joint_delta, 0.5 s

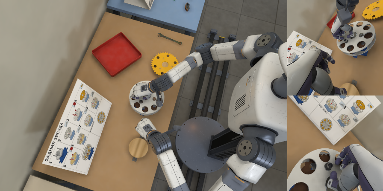R joints 37 14 -57 96 14 -77 42, 545 17 109, 0 0 -100, 96 29 0, 9, tips 18 30 107, 18 64 108, 6 43 74, -10 40 66, -21 39 59. L joints 25 56 -34 125 57 -66 8, 459 193 198, 0 0 -100, -76 65 0, 48, tips 15 -4 124, 15 -90 126, 6 -44 74, -10 -40 66, -21 -39 60. Torso joints 823. Base. Camera 446 436 1321, 7 -34 -94, -95 -30 4

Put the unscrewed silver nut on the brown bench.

R499483493494489493507499t499501500i500499500m500500500r500500501l500499500 L501500500499500499500501t500500500i501500500m500500500l500500500 B500500500
